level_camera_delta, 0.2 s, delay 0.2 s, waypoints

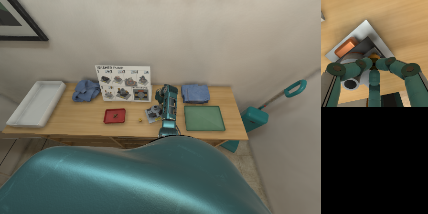R 12 770 465, 1 100 -1, 68 -1 -74, 10, tips 0 -13 153, 10 6 151, -13 7 153. Base. Camera 885, 0 86 50, 100 0 0

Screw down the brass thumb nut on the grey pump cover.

R500508499501562500502t500500500i505503503m503498500 B500500500
